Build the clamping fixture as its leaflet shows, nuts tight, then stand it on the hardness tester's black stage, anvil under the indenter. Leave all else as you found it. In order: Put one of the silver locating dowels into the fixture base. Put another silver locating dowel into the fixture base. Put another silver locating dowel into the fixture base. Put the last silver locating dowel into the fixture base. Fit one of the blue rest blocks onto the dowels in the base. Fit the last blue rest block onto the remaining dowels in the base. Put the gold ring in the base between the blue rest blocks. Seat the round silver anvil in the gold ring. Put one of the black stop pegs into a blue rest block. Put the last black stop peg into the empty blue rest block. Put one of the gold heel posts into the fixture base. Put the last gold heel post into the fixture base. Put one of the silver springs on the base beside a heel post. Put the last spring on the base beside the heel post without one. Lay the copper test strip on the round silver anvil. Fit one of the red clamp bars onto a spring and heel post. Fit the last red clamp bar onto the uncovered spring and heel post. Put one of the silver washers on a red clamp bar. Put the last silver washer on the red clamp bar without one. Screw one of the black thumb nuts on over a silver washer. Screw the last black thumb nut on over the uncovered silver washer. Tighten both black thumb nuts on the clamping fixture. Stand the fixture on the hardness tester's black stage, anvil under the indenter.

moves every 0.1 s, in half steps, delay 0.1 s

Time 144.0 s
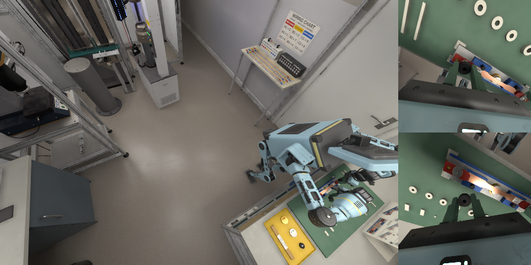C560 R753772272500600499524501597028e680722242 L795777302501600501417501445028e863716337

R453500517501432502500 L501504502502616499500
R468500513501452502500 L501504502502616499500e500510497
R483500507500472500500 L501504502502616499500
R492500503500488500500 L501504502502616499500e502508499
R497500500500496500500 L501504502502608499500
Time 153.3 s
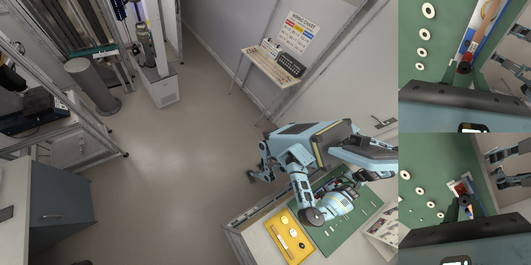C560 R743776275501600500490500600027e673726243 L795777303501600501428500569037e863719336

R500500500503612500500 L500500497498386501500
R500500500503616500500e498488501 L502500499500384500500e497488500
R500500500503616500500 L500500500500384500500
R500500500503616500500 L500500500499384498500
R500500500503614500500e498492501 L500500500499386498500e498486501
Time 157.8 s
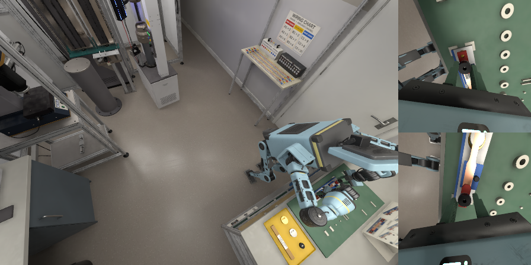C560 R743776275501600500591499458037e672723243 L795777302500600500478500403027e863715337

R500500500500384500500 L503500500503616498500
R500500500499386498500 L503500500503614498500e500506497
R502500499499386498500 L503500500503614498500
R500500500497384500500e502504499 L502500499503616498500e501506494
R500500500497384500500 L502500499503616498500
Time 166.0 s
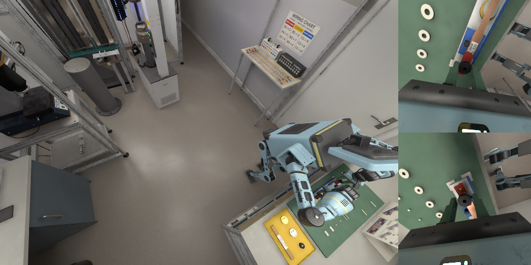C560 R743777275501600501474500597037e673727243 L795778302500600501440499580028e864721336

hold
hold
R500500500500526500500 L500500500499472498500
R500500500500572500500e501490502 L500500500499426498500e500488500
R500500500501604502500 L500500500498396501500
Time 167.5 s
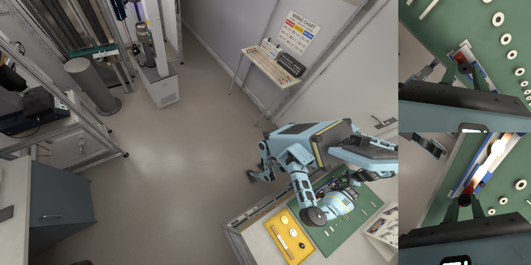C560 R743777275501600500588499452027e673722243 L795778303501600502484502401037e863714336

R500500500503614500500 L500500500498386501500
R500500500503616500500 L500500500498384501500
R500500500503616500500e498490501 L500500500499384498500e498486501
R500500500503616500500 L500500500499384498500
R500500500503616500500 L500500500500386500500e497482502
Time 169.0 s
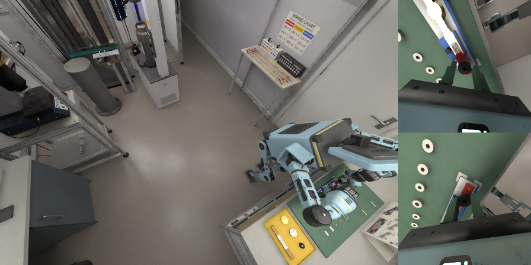C560 R743777276500600500418500557027e673715244 L795778303501600501505499600037e860702338

R500500500 L500500500500490500500
hold
R500500500500474500500 L500500500500526500500
R500500500500428500500e500502500 L500500500500570500500e503506500
R500500500500396500500 L500500500501600502500
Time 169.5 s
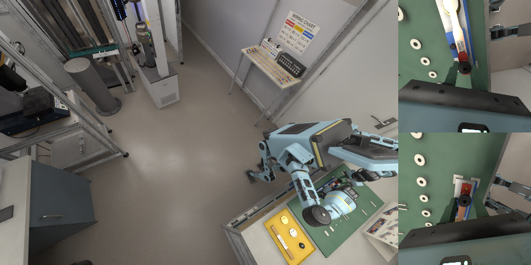C560 R743777275501600500415500553037e672715244 L795778303501600501510499599028e860703338

R500500500499386498500 L500500500501608502500
R500500500499384498500e499508498 L500500500502610499500e506514498
R500500500499384498500 L500500500502610499500
R500500500497384500500 L500500500502610499500e503510498
R500500500498384501500 L500500500501610502500
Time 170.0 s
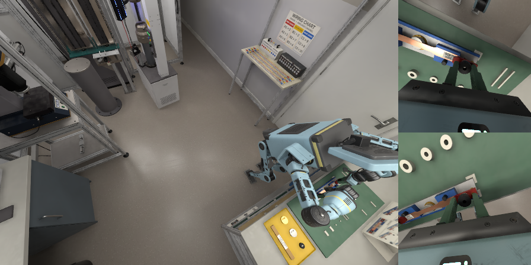C560 R743777275501600500413501450037e672718244 L795778302501600501590499543028e861707337

R501500502500384500500e503504500 L500500500503610500500
R500500500500386500500 L500500500502610499500
R500500500499386498500 L500502500502610499500e504508499
R500500500499384498500 L501502502503612500500
R500500500497384500500 L501502502503610500500
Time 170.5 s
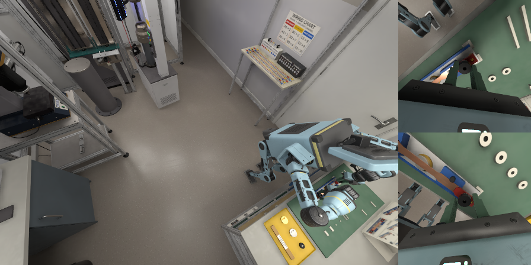C560 R743777275501600501504501400037e672720243 L795778302501600501582500443027e862711337

R500502500497386500500e502506499 L501502502503610500500e502510499
R500500500499386498500 L501502502503610500500
R500500500500384500500 L501502502503610500500
R500500500498384501500e502506499 L502500499502610499500e502510499
R500500500497384500500 L502502499502612499500
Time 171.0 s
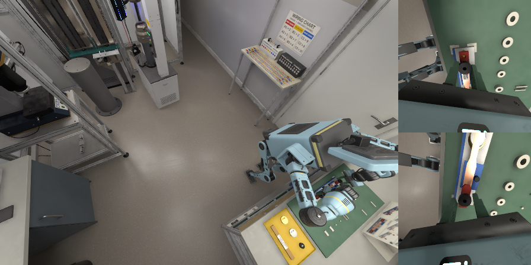C560 R743777275501600501591500458037e673723243 L795778303501600500493500400027e863714337

R500500500499386498500 L502502499502612499500
R502500499499386498500e500504500 L502502499502612499500e500508497
R502500499499384498500 L502502499502588499500
R500500500500386500500 L500502500502544499500
R500502500500386500500e499508498
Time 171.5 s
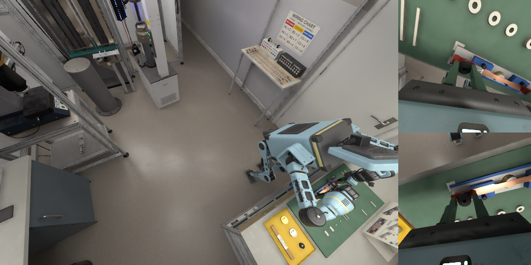C560 R743777275501600500579499561037e673725243 L795778302501600501418501442027e863717336

R500500500499384498500
R500498500499384498500
R500500500499386498500e501500502
R500502500499412498500
R500500500500456500500
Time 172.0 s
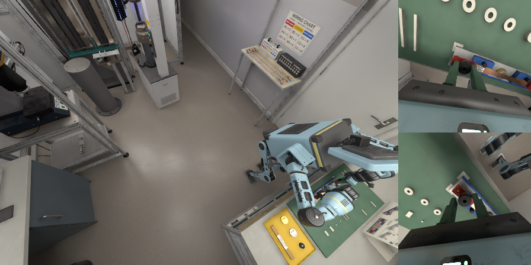C560 R743777275501600500485500599037e672726243 L795778302501600501417501444027e863716336

hold
hold
R500500500
R500500500500500500463
hold
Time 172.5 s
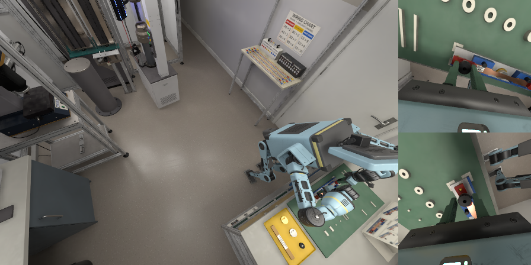C560 R743777275501600501474499597034e673726243 L795778302501600501417501444027e863716336

hold
hold
R500500500500526500500 L501502502500520500500
R500500500500570500500 L501502502500550500500
R500500500500600500500 L501502502502570499500
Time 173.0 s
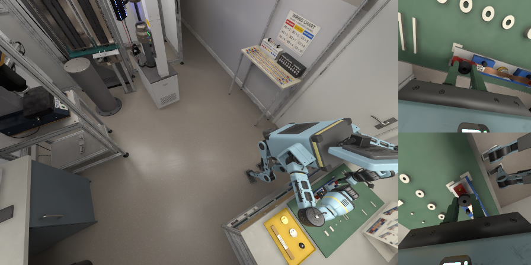C560 R743777275501600501499499600027e673726243 L795778302501600500409501458029e863717337

R500500500501608502500e500492500 L501500502502578499500
R500500500501610502500 L501500502502578499500e500504497
R500500500501610502500 L501500502502578499500
R500500500503610500500 L500500500500560500500
R500500500503610500500e501492502 L500500500500528500500
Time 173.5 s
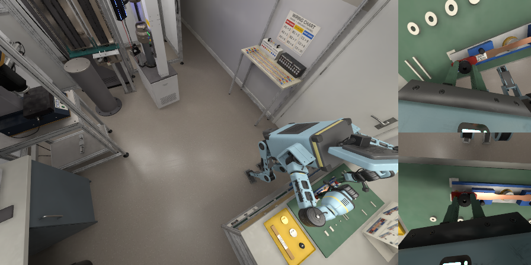C560 R743777275501600499585499552027e673725243 L795778303501600501403500523028e864719336

R500500500503610500500 L500500500
R500500500503612500500
R500500500503610500500e497494500
R500500500503610500500 Le499494498
R500500500503612500500
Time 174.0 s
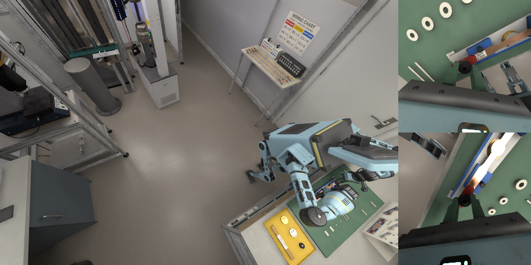C560 R743777275500600499588499452027e673722243 L795778303501600501403501525028e864719336

R500500500503610500500
R500500500503610500500e498492501
R500500500503610500500
R500500500503612500500e498490501
R500500500503612500500
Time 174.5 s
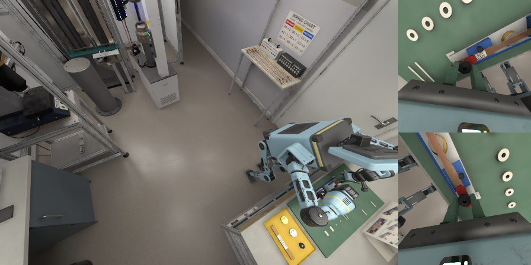C560 R743777275500600499503499400027e673720243 L795778303501600501403501525028e863718336

R500500500503612500500
R500500500503612498500e496494501
R500500500502588499500
R500500500502544499500
hold
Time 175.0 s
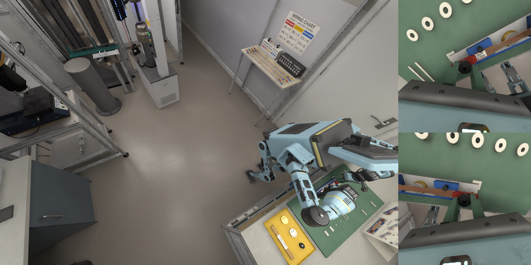C560 R743777275501600500432500427027e673719243 L795778303501600501403501526028e863718336

hold
L500500500500502500514
hold
hold
hold
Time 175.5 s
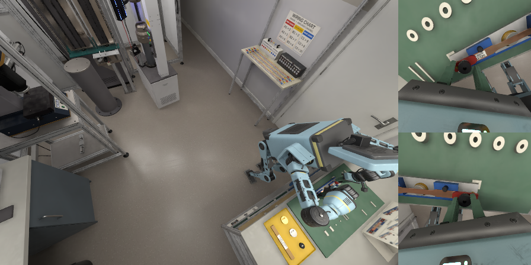C560 R743777275501600500431500428027e673719243 L795778303501600501404501526042e863718336

R500500500502510499500
R500500500502536499500 L500492500
R500500500503564500500e497490502 L500482500500498500500
R500500500501576502500 L503470500500488500500
R500500500500578500500 L507462503500474500500
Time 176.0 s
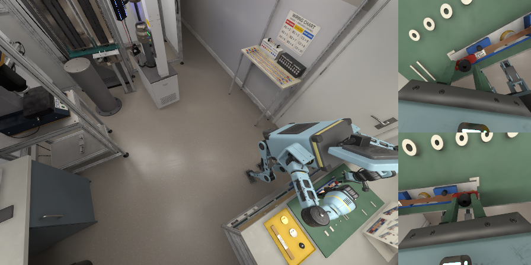C560 R743777276500600500409500458030e673717244 L795774303501600501403501523042e864717337

R500500500502578499500 L512470506500452500500
R500500500502572499500 L516482508501432502500e509480523
R499500498500546500500 L519494509500428503500
R500500500 L516498508498436501500
L512500506500454500500
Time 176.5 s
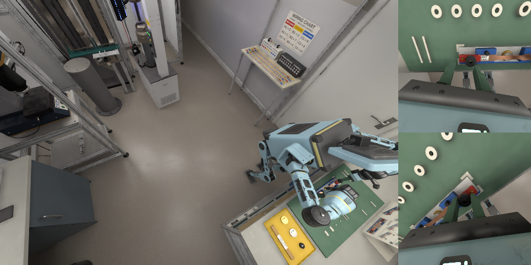C560 R743777275500600500400500505028e673717244 L799770305500600501406500467042e866713343

L507500503500470500500
L503500500500486500500
hold
L500500500
hold
R500500500502502499514
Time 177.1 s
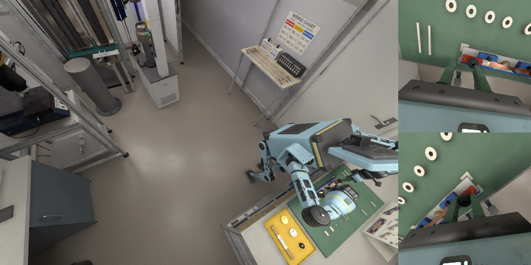C560 R743777275500600500400500505028e673717244 L800770305500600501411500455042e867713344

hold
hold
hold
R500498500
R500488500
R500476500
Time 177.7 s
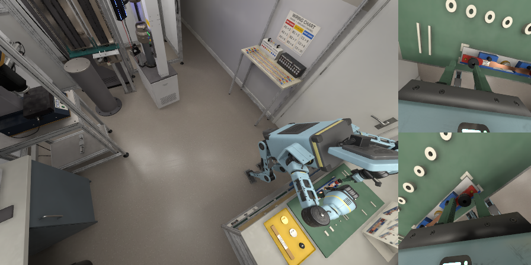C560 R743777275501600501400501506042e672717244 L800770305500600501411500455042e867713344

R500466500500498500500e499474506
R498462501500490500500
R494468502498470501500
R490480503498450501503
R488490504498442501500
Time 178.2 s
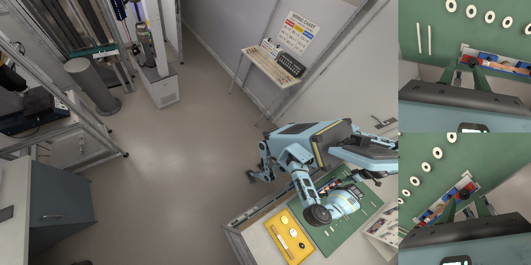C560 R742768276500600500401500490042e671712245 L800770305500600501411500455042e867713344

R488498504500446503500
R492500503500462503500
R496500501498476501500
R497500500500488500500
hold
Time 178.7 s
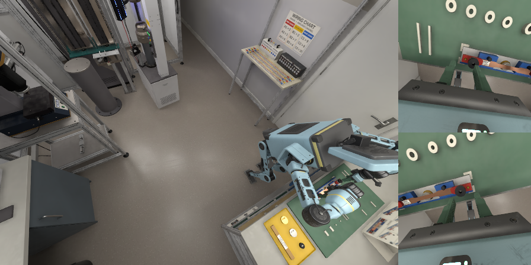C560 R740767276499600499411499454045e670714245 L800770305500600501411500455042e867713344

hold
hold
B497500500
B489500500
B478500500
B467499500
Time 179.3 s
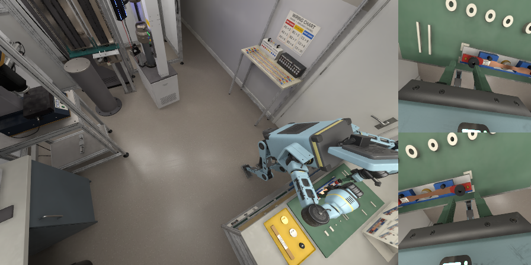C560 R739768278499600500411499454045e668714249 L799770307500600501411500455042e865713348

B457499501
B449499501
B443498501
B438498501
B435498501
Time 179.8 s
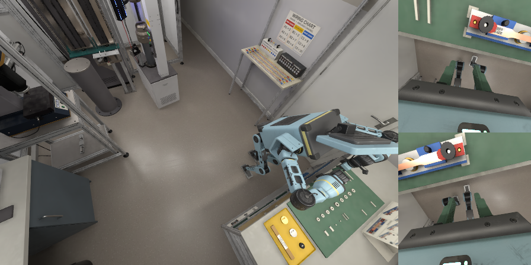C560 R726767302499600500411499454045e655714274 L786770331500600501411500455042e851713373

B435499500
B436499500
B440498501
B446498501
B453499501
